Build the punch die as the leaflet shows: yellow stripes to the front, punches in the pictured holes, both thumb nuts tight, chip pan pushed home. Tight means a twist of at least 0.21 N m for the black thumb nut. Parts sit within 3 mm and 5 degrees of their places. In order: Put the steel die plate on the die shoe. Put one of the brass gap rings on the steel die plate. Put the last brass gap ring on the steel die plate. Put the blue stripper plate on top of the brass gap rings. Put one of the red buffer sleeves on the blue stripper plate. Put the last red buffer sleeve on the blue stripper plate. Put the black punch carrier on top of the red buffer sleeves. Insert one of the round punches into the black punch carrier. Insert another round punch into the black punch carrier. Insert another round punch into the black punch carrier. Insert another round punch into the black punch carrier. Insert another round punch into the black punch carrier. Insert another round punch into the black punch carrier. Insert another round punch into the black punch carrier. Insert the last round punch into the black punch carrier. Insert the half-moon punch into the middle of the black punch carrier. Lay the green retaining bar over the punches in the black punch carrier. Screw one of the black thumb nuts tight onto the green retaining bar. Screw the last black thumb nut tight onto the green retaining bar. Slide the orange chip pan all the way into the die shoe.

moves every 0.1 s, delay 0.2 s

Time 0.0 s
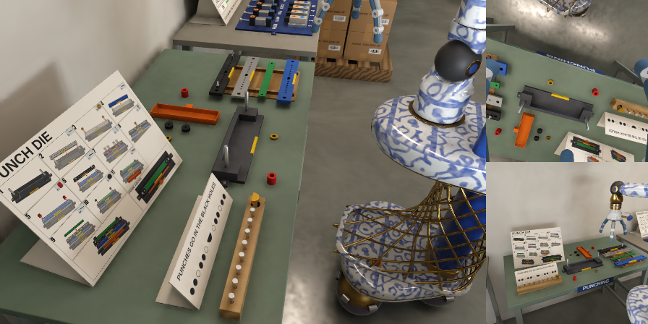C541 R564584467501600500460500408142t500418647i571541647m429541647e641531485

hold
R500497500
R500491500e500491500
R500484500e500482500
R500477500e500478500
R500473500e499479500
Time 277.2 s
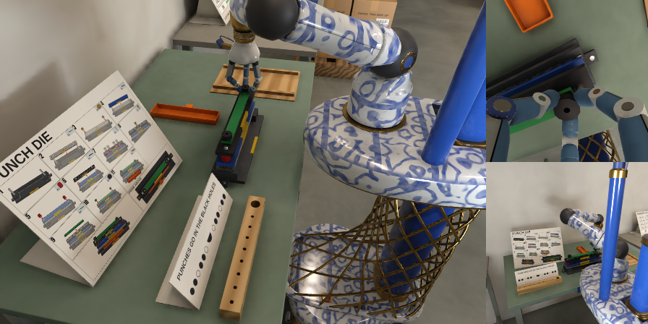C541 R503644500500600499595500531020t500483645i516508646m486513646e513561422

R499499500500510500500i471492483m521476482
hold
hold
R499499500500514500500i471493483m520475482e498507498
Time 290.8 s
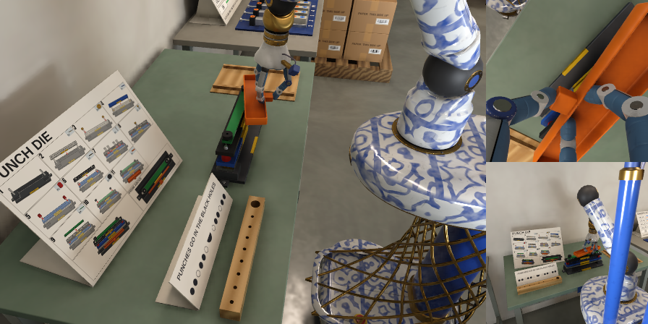C541 R519633468491600500400491504033t500479648i523514647m478515648e564526414

R504532497499505500500e483512502
R503531499
R502530499
R501529500
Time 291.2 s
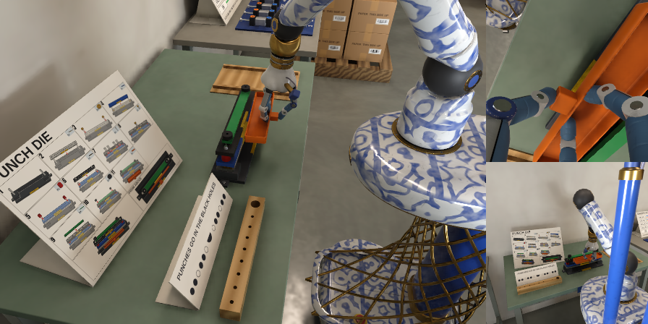C541 R522646465492600500402492518033t500479648i523514647m478515648e560530412

R500526500
R500522500e487512505
R501512500
hold
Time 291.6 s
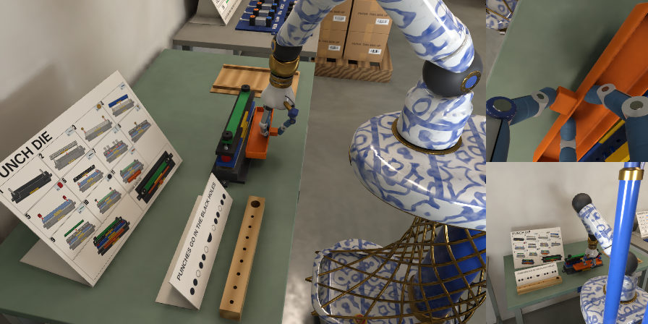C541 R522659465492600500402492518033t500479648i523514647m478515648e552535416

R500499500
hold
R500500500
R501503500501501502500
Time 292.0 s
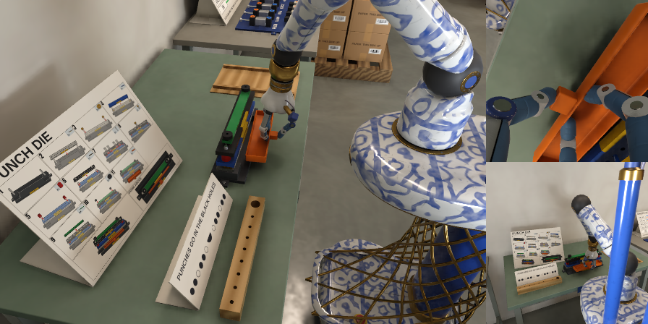C541 R522661465491600500402492518033t500479648i523514647m478515648e550537416

R501507500502502503500
R500512500
R500515500
R500512500
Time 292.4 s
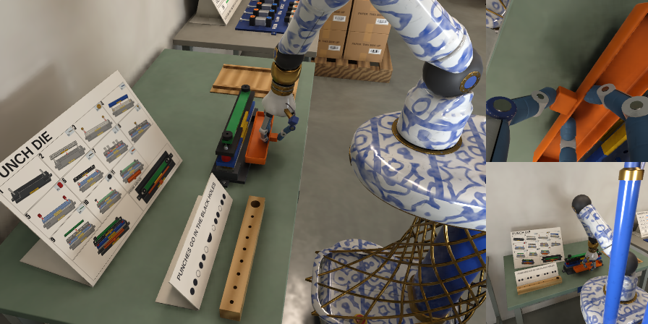C541 R522663465489599502402489519033t500479648i523514647m478515648e550537417

R500507500
R498503500
R495501501
R496501502
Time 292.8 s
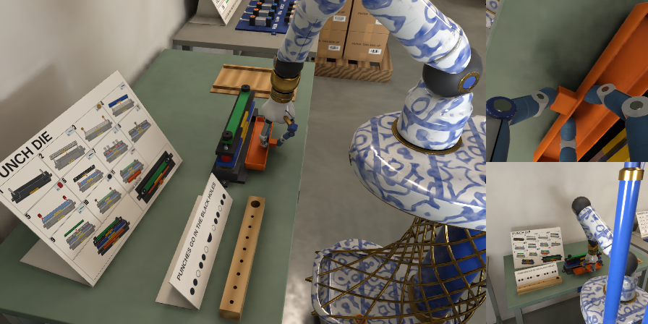C541 R522668465489599502402489519033t500479648i523514647m478515648e547540419

R498500502
R497499501500501500500
R495499500500502500500
R492500500500502501500
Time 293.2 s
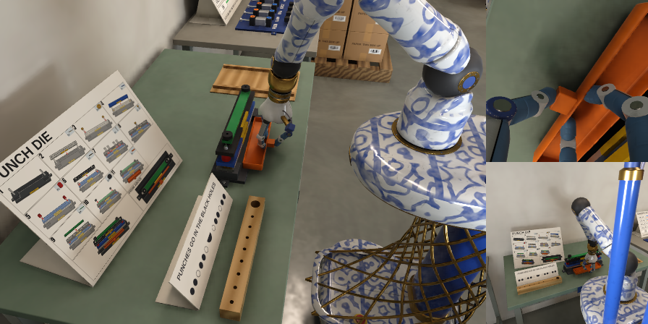C541 R521668466489599502402489519033t500479648i523514647m478515648e546541420

R490500500500502501500
R489500501
R488500502
R491500502
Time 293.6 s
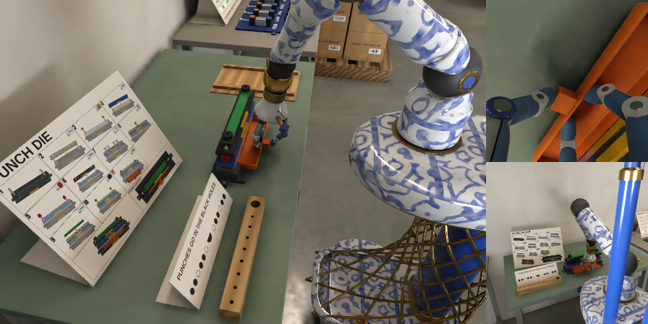C541 R517668466489599502403488522033t500479648i523514647m478515648e546542419

R493500502
hold
hold
hold
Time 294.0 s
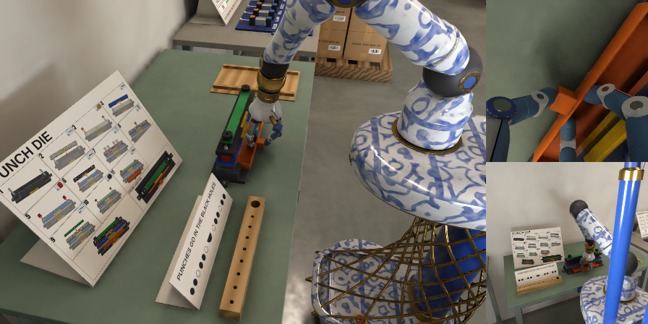C541 R513668467489599502403489522033t500479648i522514647m478515648e544544418

Rt500502499i499499499m501499499
Rt500499500i499500500m501500500
Ri501500500m499500500
Rt500499500i501500500m498500500
Ri502500500
Rt500498500i503501500m497501500
Rt500490499i508503499m492503499
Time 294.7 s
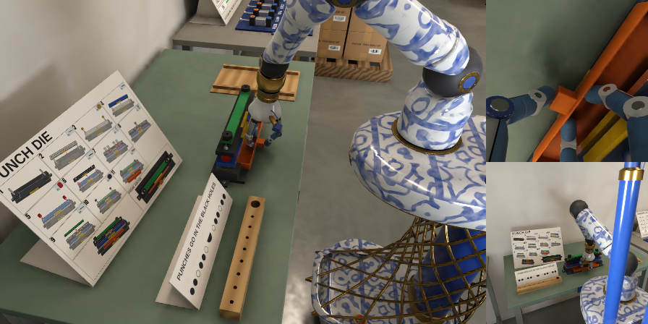C541 R513668467489599503403488522037t500476648i523516648m477516648e544544418

Rt500490498i508502499m493502499
R500500500t500494499i504501499m497500499
Rt500500499i499499500m502498500
R501495500i496498500m503498500e502498496
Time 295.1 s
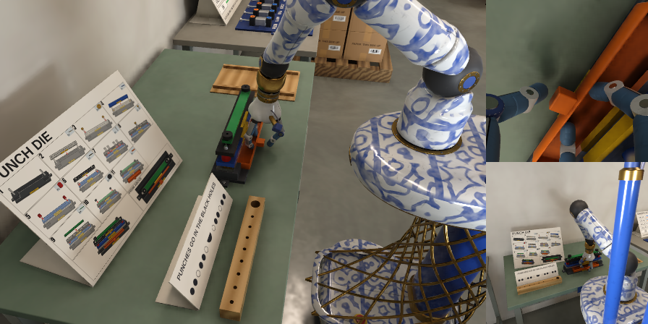C541 R513669467489599503403488522052t500468647i530518647m470518647e544544418

R503487499500500502500e508490497
R509489497500500505500e512483504
R518499496500500506500e512483513
R516508497501500506500e506490516
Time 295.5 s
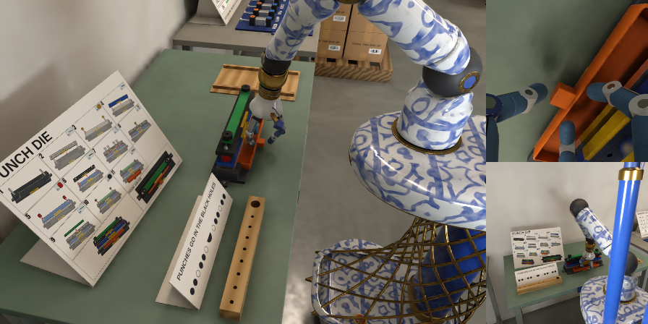C541 R514665466486599503403486522047t500469646i527516647m473516647e546543418

R503511500501500504500
R492510502
R487505503500500501500
R488500503
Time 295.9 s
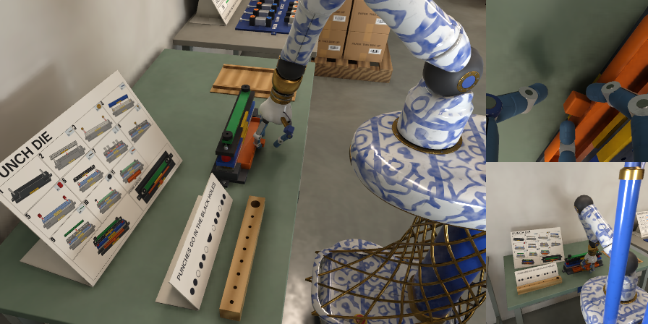C541 R517668466479598504405479522046t500469646i527516647m473516647e548539423

R490499502
R492500501
hold
hold
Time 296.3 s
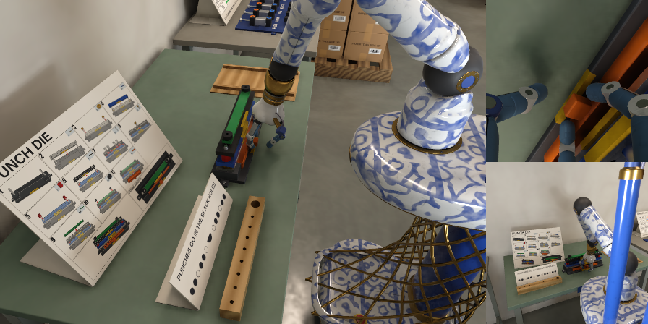C541 R512669467478598504405478522046t500469646i527516647m473516647e546541423

hold
R504489499500500498500
R508478499499500496500
R508469499499500494500
R505463499499500493500
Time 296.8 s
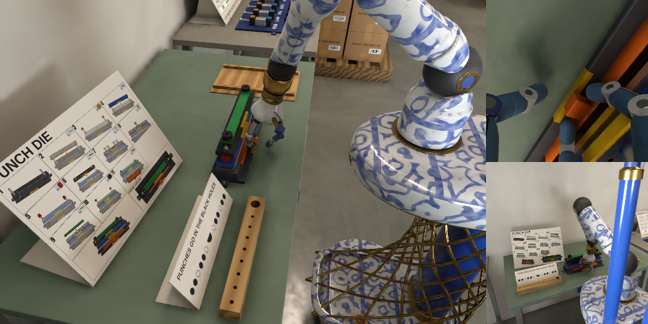C541 R513667467479598504405479522046t500469646i527516647m473516647e547540422

R505456499499500494500e520486480
R506451499499500494500e523484482
R507449498499500495500e525483486
R507449499499500495500e526483489
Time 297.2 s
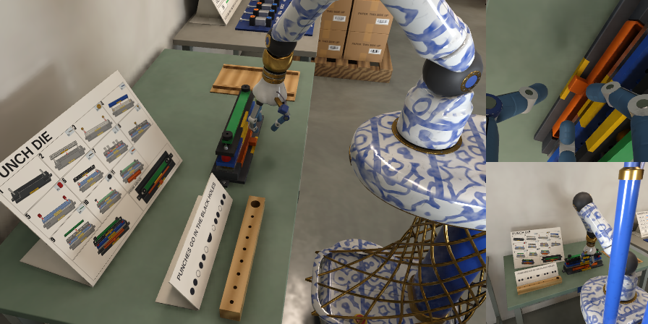C541 R516652466487599502403487522046t500469646i527516647m473516647e555533415

R506458499499500496500e521487493
R505470499500500497500
R502483499500500498500
hold
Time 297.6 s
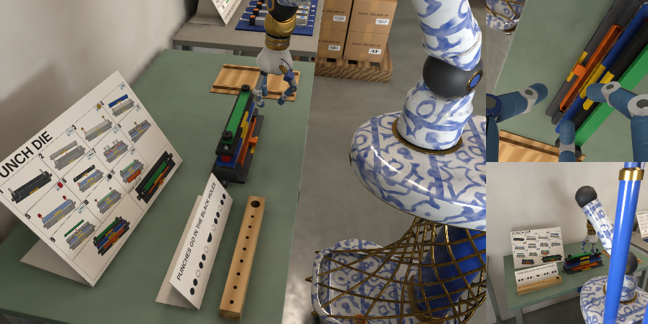C541 R519631465493600500403493522046t500469646i527516647m473516647e566526411

hold
hold
hold
hold
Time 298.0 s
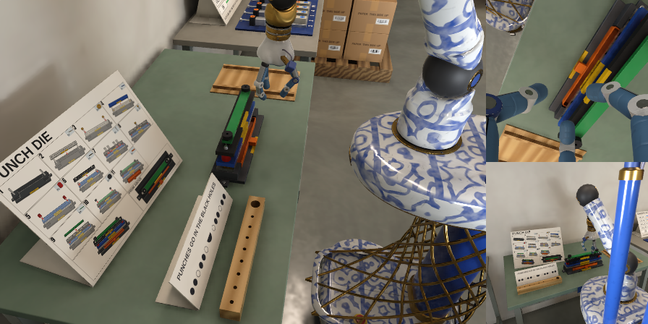C541 R520627465495600500403495522046t500469646i527516647m473516647e568524410

hold
hold
hold
hold
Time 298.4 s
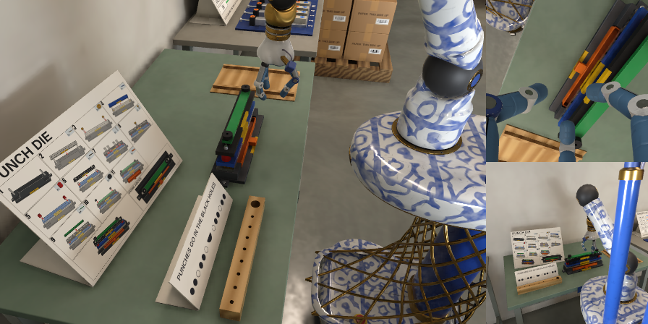C541 R520627465495600500403495522046t500469646i527516647m473516647e568525410

hold
hold
hold
hold
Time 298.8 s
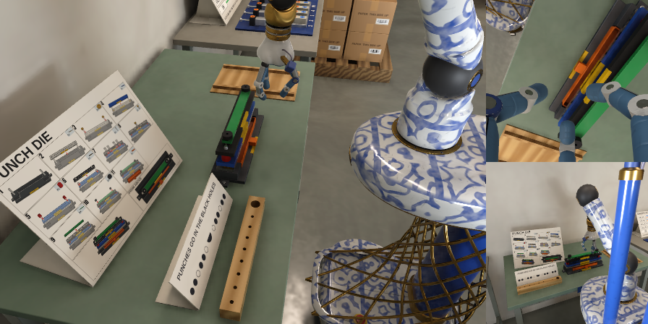C541 R520627465495600500403495522046t500469646i527516647m473516647e568525410

done
